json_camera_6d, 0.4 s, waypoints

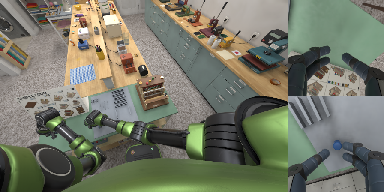R -400 259 828, 0 52 85, 100 -4 2, 24, tips 0 -21 145, 12 21 147, -12 20 147. L -611 250 694, -15 45 88, -74 54 -40, 21, tips 0 20 145, 12 -19 147, -12 -19 147. Base. Camera 899, 0 -52 -85
{"right": {"position": [-0.400, 0.259, 0.828], "rotation": [-0.051, -0.852, 0.521, 0.999, -0.044, 0.025], "gripper": 0.024, "thumb": [0.000, -0.021, 0.145], "index": [0.012, 0.021, 0.147], "middle": [-0.012, 0.020, 0.147]}, "left": {"position": [-0.611, 0.250, 0.694], "rotation": [0.653, 0.715, -0.250, -0.741, 0.537, -0.403], "gripper": 0.021, "thumb": [0.000, 0.020, 0.145], "index": [0.012, -0.019, 0.147], "middle": [-0.012, -0.019, 0.147]}, "base": [0.000, 0.000, 0.000]}

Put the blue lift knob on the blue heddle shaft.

{"right": {"position": [-0.400, 0.273, 0.851], "rotation": [-0.051, -0.852, 0.521, 0.999, -0.040, 0.031], "gripper": 0.024, "thumb": [0.000, -0.021, 0.145], "index": [0.012, 0.020, 0.146], "middle": [-0.012, 0.020, 0.146]}, "left": {"position": [-0.611, 0.250, 0.694], "rotation": [0.654, 0.715, -0.249, -0.741, 0.537, -0.402], "gripper": 0.022, "thumb": [0.000, 0.020, 0.145], "index": [0.012, -0.019, 0.146], "middle": [-0.012, -0.019, 0.147]}, "base": [0.000, 0.000, 0.000]}
